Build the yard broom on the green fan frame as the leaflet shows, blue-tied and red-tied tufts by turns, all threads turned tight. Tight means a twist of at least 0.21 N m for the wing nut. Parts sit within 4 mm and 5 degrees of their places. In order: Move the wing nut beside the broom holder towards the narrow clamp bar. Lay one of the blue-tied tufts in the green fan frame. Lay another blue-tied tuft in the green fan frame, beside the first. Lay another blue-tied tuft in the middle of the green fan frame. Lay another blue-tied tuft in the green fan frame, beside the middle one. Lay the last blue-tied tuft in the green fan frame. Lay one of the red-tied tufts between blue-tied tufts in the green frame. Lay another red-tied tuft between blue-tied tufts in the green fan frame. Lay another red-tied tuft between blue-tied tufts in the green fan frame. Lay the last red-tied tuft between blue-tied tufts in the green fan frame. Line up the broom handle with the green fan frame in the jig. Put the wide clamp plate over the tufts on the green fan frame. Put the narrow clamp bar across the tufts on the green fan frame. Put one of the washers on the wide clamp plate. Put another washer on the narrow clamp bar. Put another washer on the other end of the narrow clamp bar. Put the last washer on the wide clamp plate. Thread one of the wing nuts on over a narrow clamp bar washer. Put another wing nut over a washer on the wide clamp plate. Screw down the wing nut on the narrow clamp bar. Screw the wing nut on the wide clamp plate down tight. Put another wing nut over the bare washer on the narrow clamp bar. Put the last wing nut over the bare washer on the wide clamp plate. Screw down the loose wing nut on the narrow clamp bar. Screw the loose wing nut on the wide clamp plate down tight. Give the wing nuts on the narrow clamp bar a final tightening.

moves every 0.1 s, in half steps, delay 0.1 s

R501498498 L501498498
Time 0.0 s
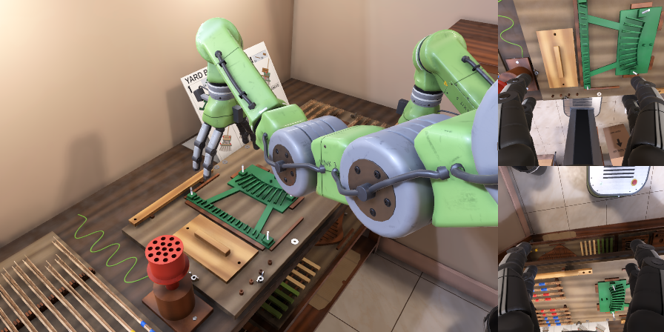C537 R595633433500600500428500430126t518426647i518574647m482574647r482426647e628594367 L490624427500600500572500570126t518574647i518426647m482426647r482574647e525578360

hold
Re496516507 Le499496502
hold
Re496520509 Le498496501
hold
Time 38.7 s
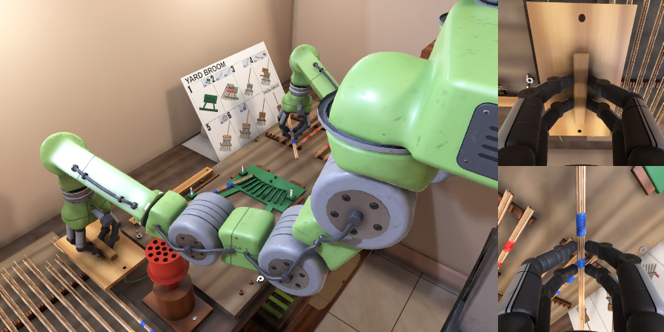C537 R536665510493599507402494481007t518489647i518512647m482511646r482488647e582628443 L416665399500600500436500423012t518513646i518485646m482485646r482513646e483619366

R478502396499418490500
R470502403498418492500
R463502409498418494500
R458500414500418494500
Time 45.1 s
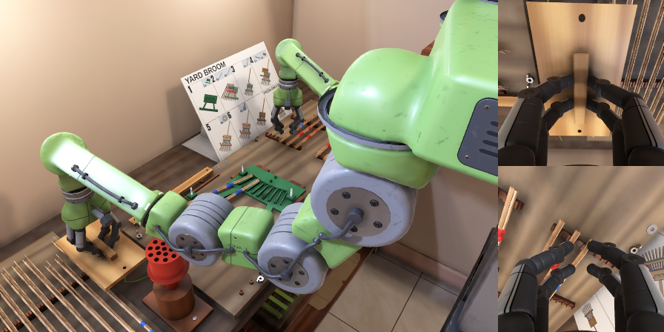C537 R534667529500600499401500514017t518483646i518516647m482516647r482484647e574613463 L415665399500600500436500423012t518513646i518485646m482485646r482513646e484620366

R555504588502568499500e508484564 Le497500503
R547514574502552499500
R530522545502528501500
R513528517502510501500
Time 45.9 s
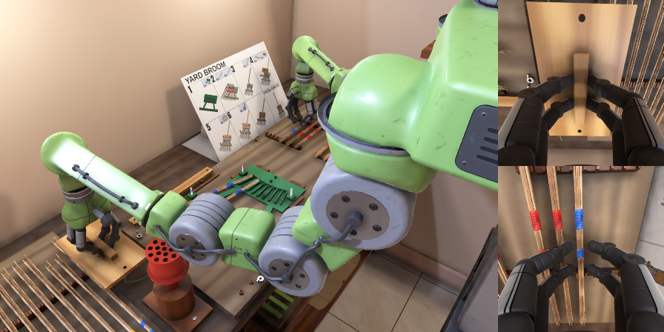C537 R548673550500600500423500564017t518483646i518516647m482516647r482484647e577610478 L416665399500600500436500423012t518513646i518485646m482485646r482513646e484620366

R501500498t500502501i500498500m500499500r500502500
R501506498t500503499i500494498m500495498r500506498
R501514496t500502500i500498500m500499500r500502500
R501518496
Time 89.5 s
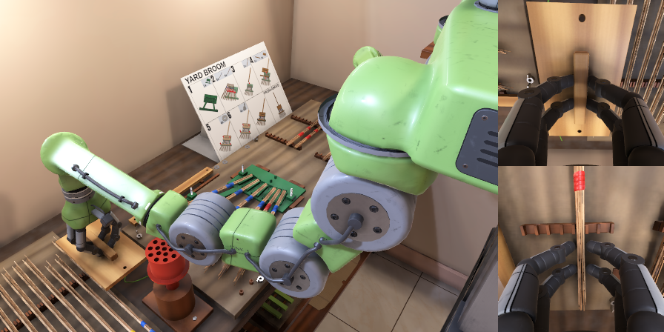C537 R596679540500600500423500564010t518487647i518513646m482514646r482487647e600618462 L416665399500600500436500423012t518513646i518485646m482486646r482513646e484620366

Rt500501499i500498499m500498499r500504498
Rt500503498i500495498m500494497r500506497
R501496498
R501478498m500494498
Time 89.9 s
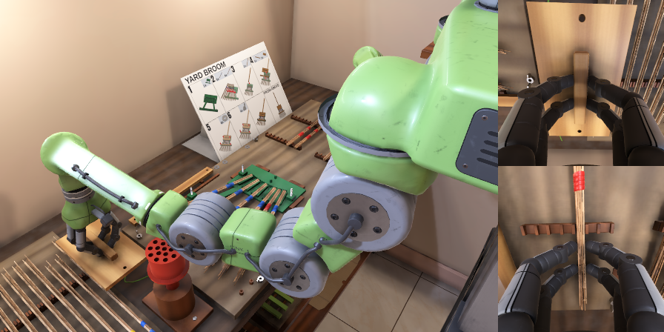C537 R596679540500600500423500564008t518489646i518513646m482513646r482488647e600618462 L416665399500600500436500423012t518513646i518485646m482486646r482513646e484620366

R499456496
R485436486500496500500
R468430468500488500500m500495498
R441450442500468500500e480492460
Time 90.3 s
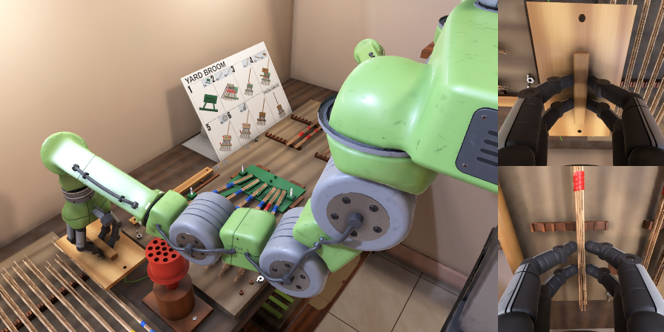C537 R594669538500600501421500562008t518489646i518512646m482513646r482488647e599613460 L416665399500600500436500423012t518513646i518485646m482486646r482513646e484619366

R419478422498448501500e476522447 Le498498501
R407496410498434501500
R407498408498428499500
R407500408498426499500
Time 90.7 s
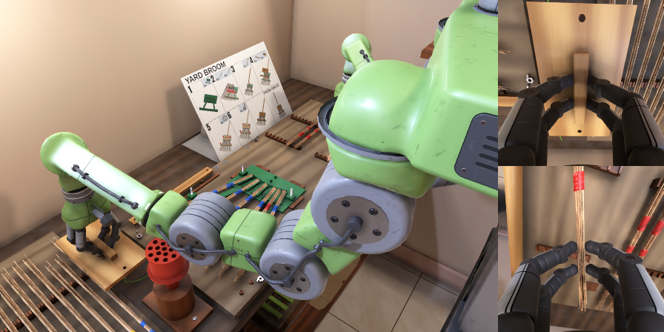C537 R576664522500600501404500527008t518489646i518512646m482513646r482488646e594618446 L416665399500600500436500423012t518513646i518485646m482486646r482513646e484619366

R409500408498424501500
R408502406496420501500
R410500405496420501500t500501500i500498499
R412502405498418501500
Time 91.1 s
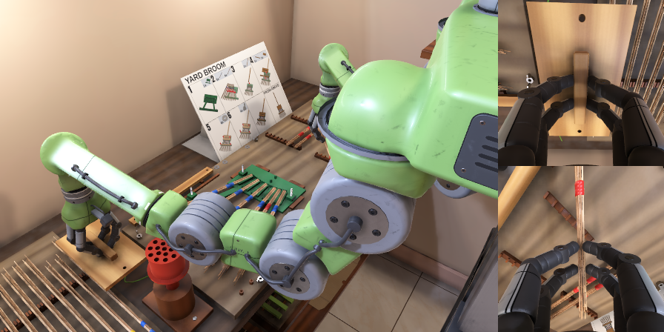C537 R556664504501600501404501472002t518491645i518509645m482513646r482489646e591621436 L416665399500600500436500423012t518513646i518485646m482486646r482513646e484619366

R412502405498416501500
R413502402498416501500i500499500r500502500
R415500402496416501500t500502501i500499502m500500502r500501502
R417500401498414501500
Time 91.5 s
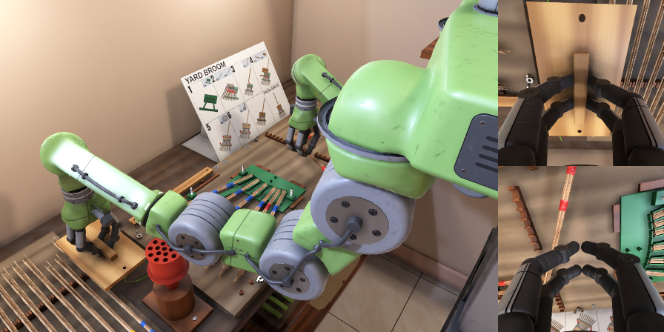C537 R537664484500600501437501422001t518491645i518508645m482509645r482493645e588623429 L415665399500600500436500423012t518513646i518485646m482486646r482513646e483619366

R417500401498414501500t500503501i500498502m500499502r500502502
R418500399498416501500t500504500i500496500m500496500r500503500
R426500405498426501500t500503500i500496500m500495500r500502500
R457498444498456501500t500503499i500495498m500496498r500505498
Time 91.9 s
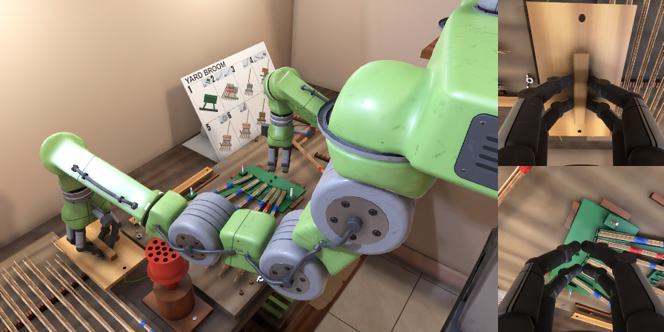C537 R521664467501600501486501401000t518493647i518507647m482509647r482494647e584624427 L415665399500600500436500423012t518513646i518485646m482486646r482513646e484619366

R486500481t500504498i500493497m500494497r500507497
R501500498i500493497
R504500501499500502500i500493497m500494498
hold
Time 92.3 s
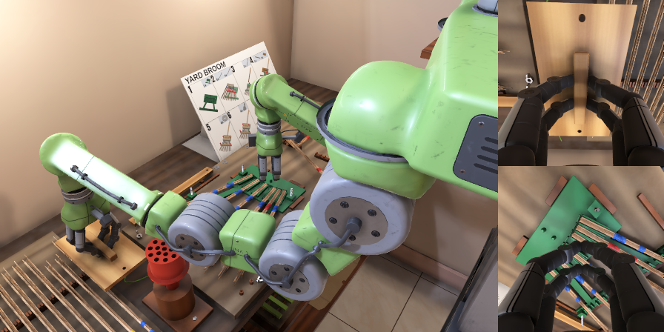C537 R515664459501600501506501400000t518494647i518506647m482507646r482495647e581624426 L415665399500600500436500423012t518513646i518485646m482486646r482513646e484619366

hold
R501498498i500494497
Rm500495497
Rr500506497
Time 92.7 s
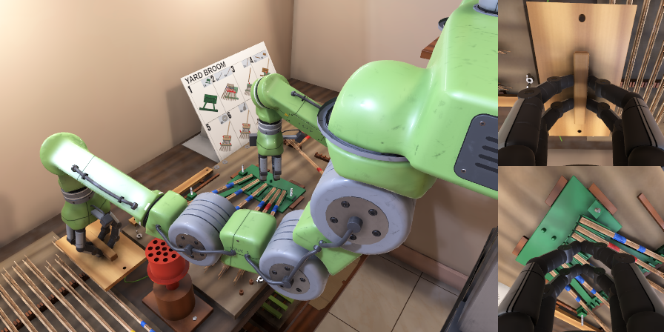C537 R515664459500600500506500400000t518494647i518506647m482507647r482495647e581624426 L415665399500600500436500423012t518513646i518485646m482486646r482513646e484619366

Rm500495498
Rt500503498m500495498r500505497
Ri500495498r500505498 Li499531483m499529485r499470482
R508500506500506500500t500502498i500496498m500496498r500503498
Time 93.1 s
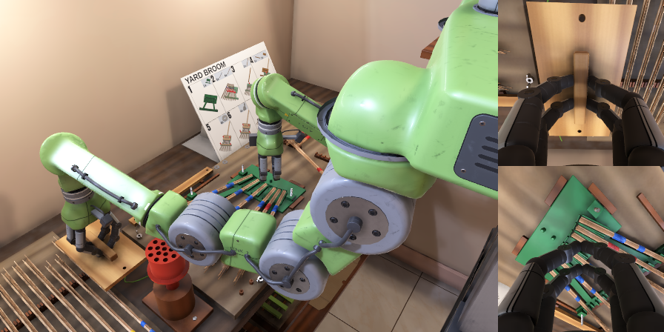C537 R515664459500600500506500400000t518494646i518506647m482508646r482495646e581624426 L415665399500600500436500423012t518513646i518485646m482485646r482513646e484619366

R521500521500518500500t500497499i500501499m500501499r500498499e507506504
R536502537500532500500t500492500i500508500m500507500r500491500e510514507 Le498498501
R551502552500548500500t500490500i500511500m500509500r500489500e515514510 Le498494501
R560502562498564501500t500493501i500509501e520506511
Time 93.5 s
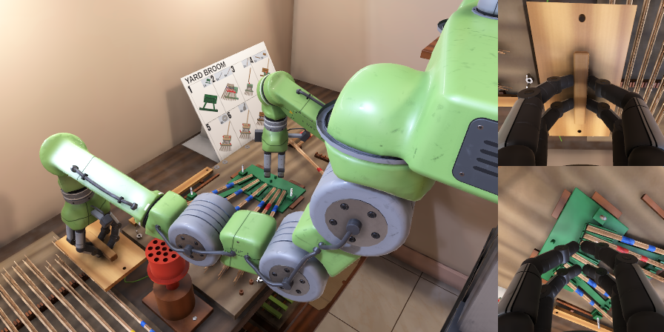C537 R522665467500600500483500401008t518487646i518512646m482512646r482489646e584626427 L415665399500600500436500423012t518513646i518485646m482485646r482513646e484619366

R563504567498574501500m500504501e517506514 Le498496501
R564506571499578498500e515502514
R567506572501580498500e513500517
R566504570501576498500t500501500i500499500m500499500r500501500e512502519
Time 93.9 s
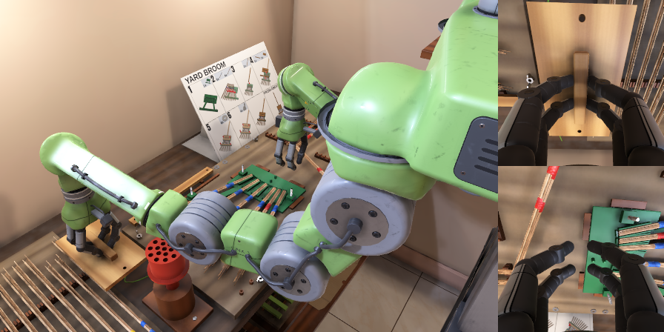C537 R535666481500600499433499426016t518484647i518516647m482517647r482484646e588626430 L415665399500600500436500423012t518513646i518485646m482485646r482513646e484618366

R563506565499568498500e506502521
R552506556499552498500e504502520
R539512541502530499500
R523514522502512499500
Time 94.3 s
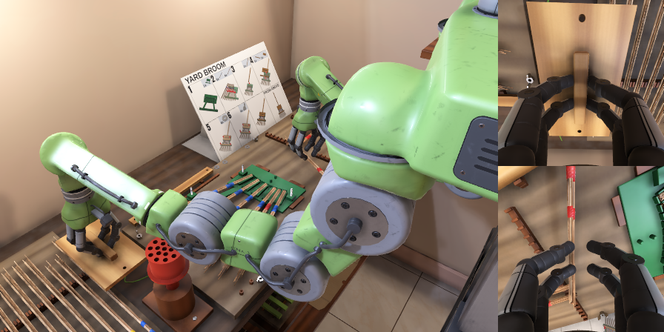C537 R547668493500600498410499457014t518485647i518515647m482516647r482485646e589627433 L416665399500600500436500423012t518513646i518485646m482485646r482513646e484619366

R510506507
hold
hold
hold
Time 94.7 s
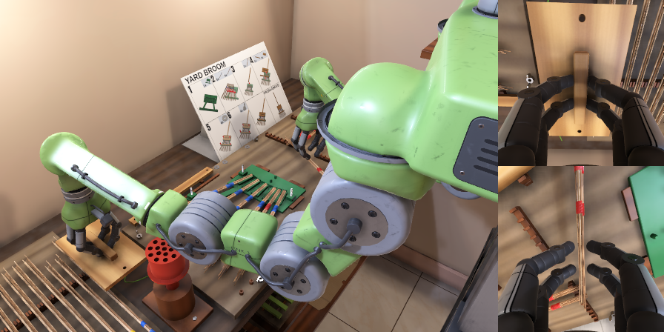C537 R548669494500600499409500458014t518485647i518515647m482516647r482485646e590628434 L416665399500600500436500423012t518513646i518485646m482485646r482513646e484619366

R494506514
R489514526
R489516526 Li499531483m499529485r499470483
R492516517
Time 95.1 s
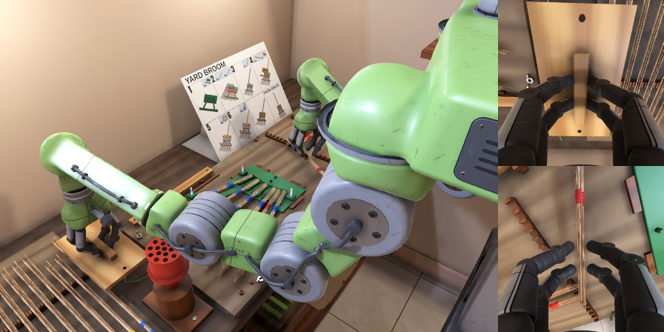C537 R546672498501600498409500458014t518485647i518515647m482516647r482485646e587629437 L416665399500600500436500423012t518513646i518485646m482485646r482513646e484619366

R498516507
R501514502
R502512499
R502508499
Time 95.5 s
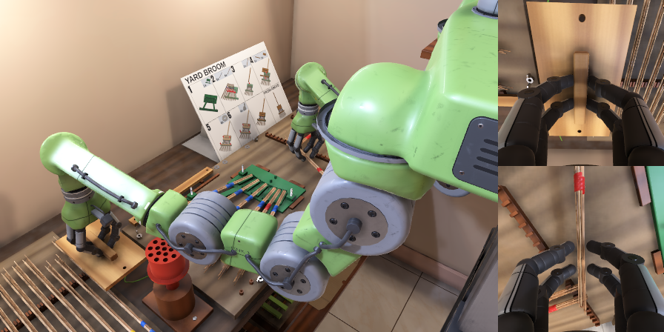C537 R545675499501600499409500458014t518485647i518515647m482516647r482485646e587630438 L416665399500600500436500423012t518513646i518485646m482485646r482513646e484619366

hold
hold
hold
Rt500505500i500494500m500495500r500504500
hold
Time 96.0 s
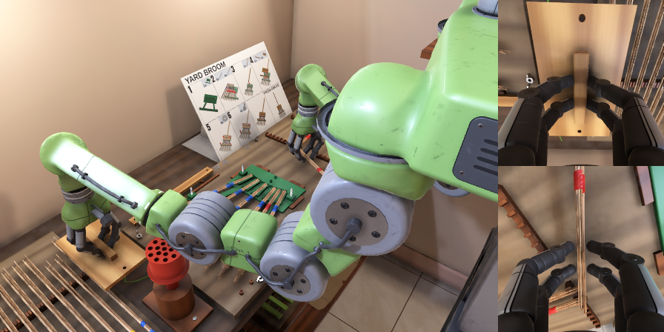C537 R545676499500600499409500458014t518485647i518515647m482516647r482485646e587631438 L415665399500600500436500423012t518513646i518485646m482485646r482513646e484619366

R501500498t500505500i500494500m500495500r500504500
Rt500501500i500498499m500498499r500501500
Rt500504498i500494497m500494497r500505498
hold
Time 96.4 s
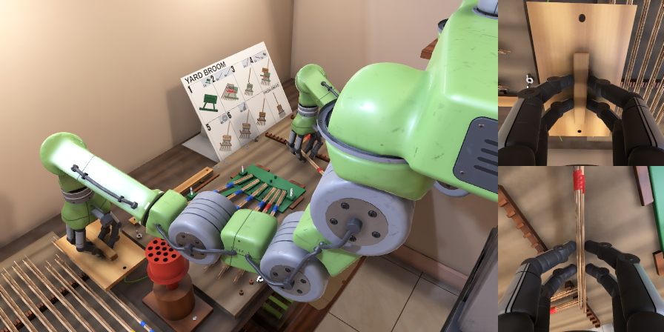C537 R545676499500600499409500458008t518488647i518512648m482513647r482487647e587631438 L416665399500600500436500423012t518513646i518485646m482485646r482513646e484619366

R502488499m500495498
R502470499m500496499
R495454489500496500500
R480444468500488500500
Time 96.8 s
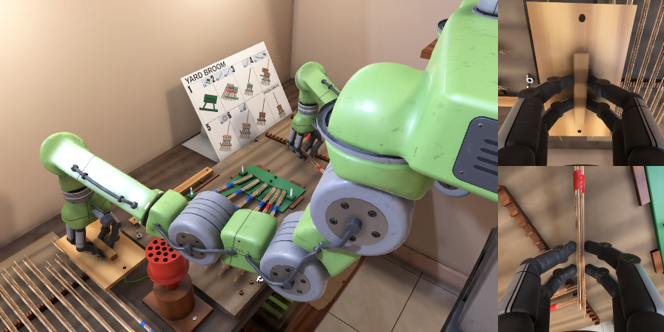C537 R545672499500600499409500458007t518488647i518511647m482512646r482487646e587628438 L416665399500600500436500423012t518513646i518485646m482485646r482513646e484619366

R463454444500472500500
R444476421500450500500
R433494405500434500500
R430498402498426501500
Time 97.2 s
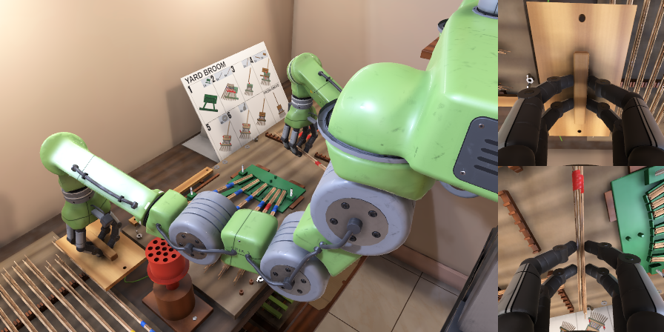C537 R537664489501600500420500440007t518488647i518511646m482512647r482488646e586625434 L416665399500600500436500423012t518513646i518485646m482485646r482513646e484619366

R430500404498424501500
R433500407499422502500
R436500408499422502500
R436498410498422501500
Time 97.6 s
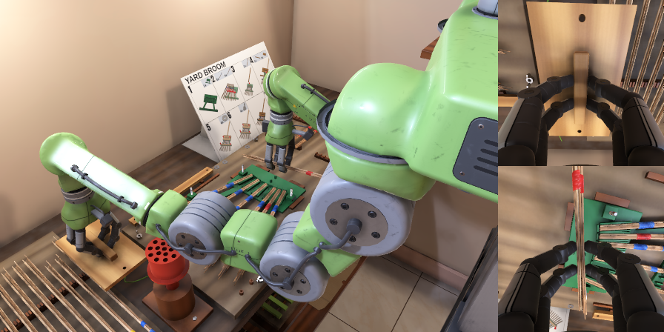C537 R520665467501600500470500405006t518488646i518511646m482512647r482488646e581627427 L415665399500600500436500423012t518513646i518485646m482485646r482513646e484619366

R436498410498422501500
R436498410499422502500e464494483
R436500408499422502500e461486482 Le498502501
R433498405499422502500e455484480
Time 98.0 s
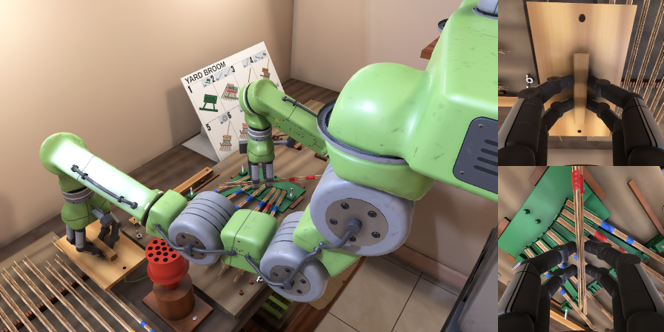C537 R505664448501600500528500404006t518488646i518511646m482512647r482488646e574625424 L415665399500600500436500423012t518513646i518485646m482485646r482513646e484619366

R432500403499424502500e450486477
R430498404499428502500e445490474
R440510415501442502500
R454528436501462502500
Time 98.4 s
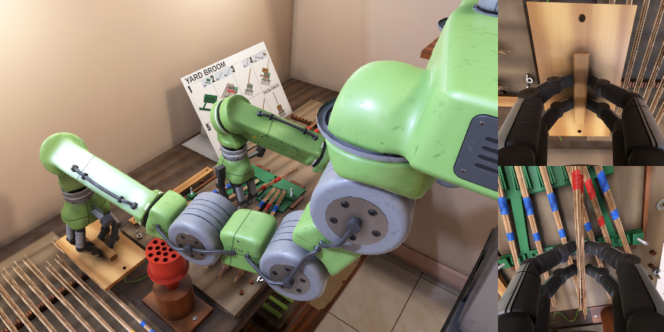C537 R490665428501600500573500432006t518488646i518511646m482512646r482488646e562623419 L415665399500600500436500423012t518513646i518485646m482485646r482513646e484619366

R474540460499480502500
R491540484
R499530498
hold
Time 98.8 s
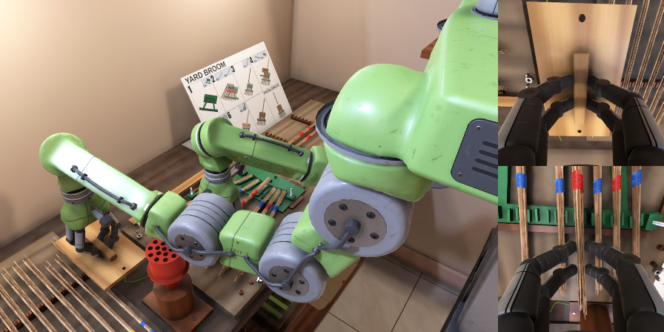C537 R484673420501600500582500442006t518488646i518511646m482512646r482488646e560627417 L415665399500600500436500423012t518513646i518485646m482485646r482513646e484619366

hold
hold
hold
hold
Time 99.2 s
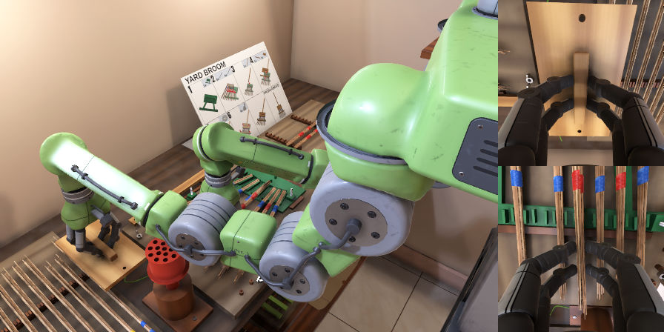C537 R484674421500600500582500442006t518488646i518511646m482512646r482488646e560628417 L415665399500600500436500423012t518513646i518485646m482485646r482513646e484619366

R504498501
R507498502i500496499
hold
hold
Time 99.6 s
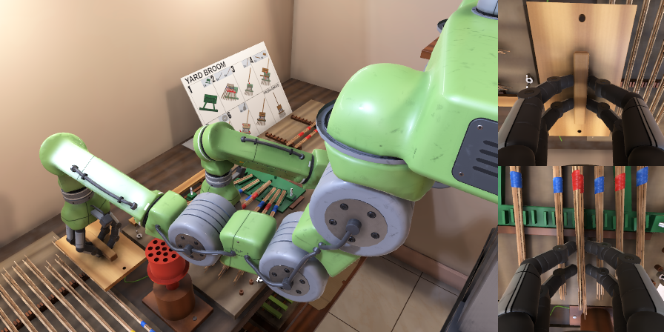C537 R485674421500600500581500442007t518488646i518511647m482512646r482488646e560628417 L415665399500600500436500423012t518513646i518485646m482485646r482513646e484619366

hold
R502506499
R502514499
R502516499
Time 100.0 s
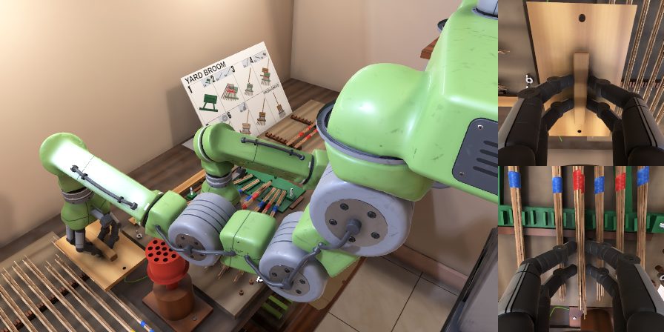C537 R484675421500600500581500442006t518489646i518511647m482512646r482488646e560629417 L415665399500600500436500423012t518513646i518485646m482485646r482513646e484619366

R502516501
R504512501
R504508501
hold
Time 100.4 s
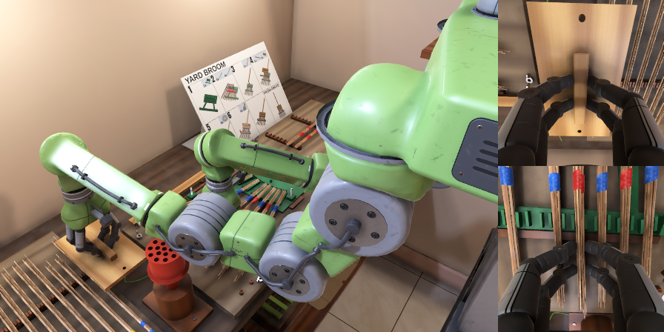C537 R485678421500600500581500442006t518489646i518511647m482512647r482488646e561630417 L415665399500600500436500423012t518513646i518485646m482485646r482513646e484619366

hold
hold
R502500499t500502499i500498499m500498499r500502499
R502498499t500499500i500500501m500499500r500501500
R502496499i500501500m500501500r500499500
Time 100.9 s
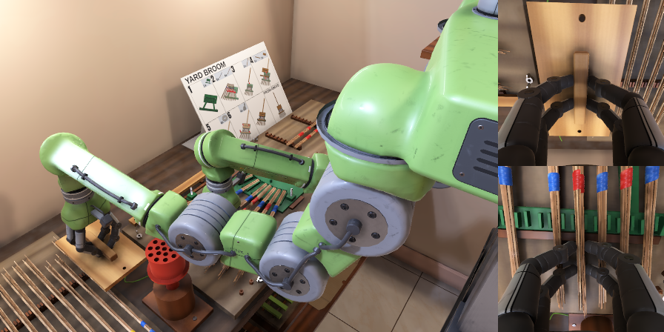C537 R484678421500600500581500442007t518488646i518511647m482512647r482488646e561630417 L415665399500600500436500423012t518513646i518485646m482485646r482513646e484619366

R502490499t500498500i500502500m500502500r500498500
R504472501t500498500i500503500m500503500r500497500
R507454504500502500500i500502500
R520448527501512502500r500499500 Lt501478488i499531482m499529485r499470483
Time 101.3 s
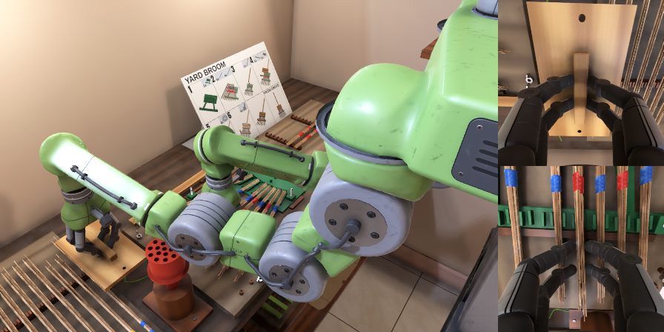C537 R485673421500600500581500442012t518486647i518514647m482515647r482485646e560627417 L415665399500600500436500423012t518513646i518485646m482485646r482513646e484619366

R538454558501526502500i500502500 Li499531482m499529485r499470483
R554472586501546502500t500499500 Li499531482m499529485r499470483
R566490604501560504500e550506529 Li499531483m499529486r499470484e498496501
R572498610501570504500e555510526 Li499531483m499529486r499470484
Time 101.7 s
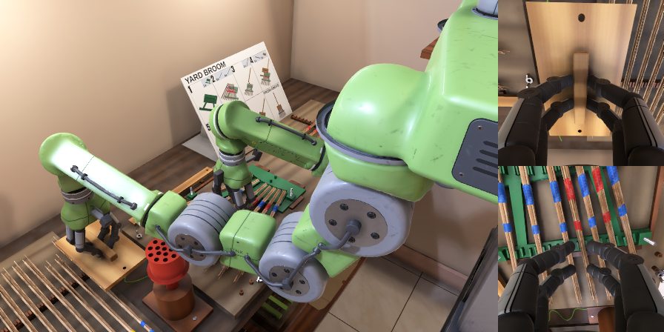C537 R495667437497600501560503420015t518485647i518516647m482515647r482485646e570626422 L415665399500600500436500423012t519513646i518485646m482485646r482513646e484619366

R572500612501574504500e548508523 Li499531483m499529485r499470484
R572500610501578504500
R572500610502582506500
R572498610500584506500
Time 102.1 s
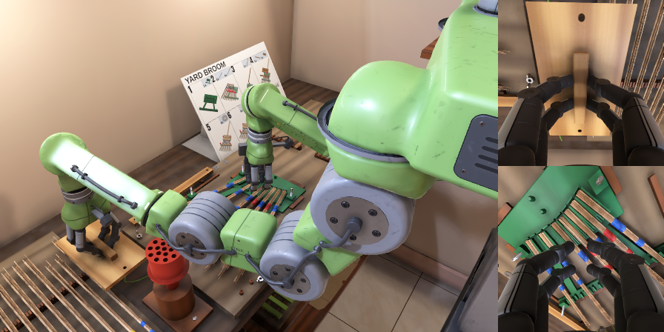C537 R510667460494600504507504400015t518484647i518516647m482515647r482485646e580627426 L415665399500600500436500423012t519513646i518485646m482485646r482513646e484619366

R572500610500584506500e525508520 Le498496501
R572500610500584508500
R569500609498584509500
R569498607496584509500
